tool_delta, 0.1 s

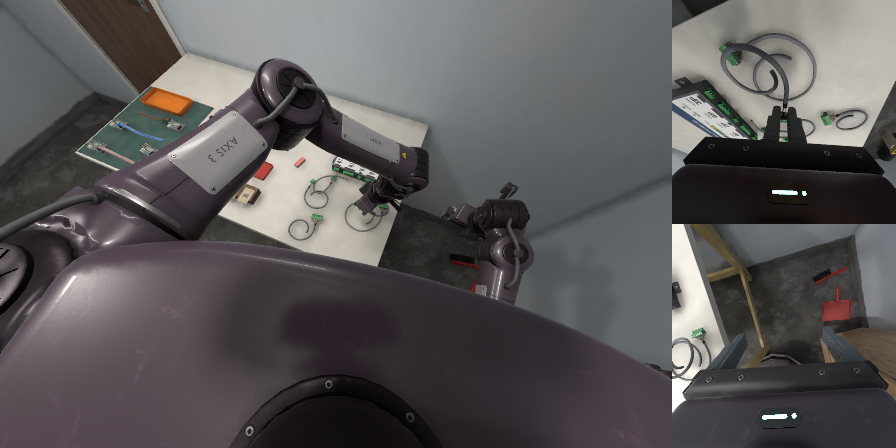R 367 601 249, 19 94 28, 83 0 -55, 110. L 86 658 353, -25 94 24, -71 -1 -70, 9. Camera 752, 0 92 39, 100 0 0

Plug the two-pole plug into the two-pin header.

R500500500 L481487507510500529491
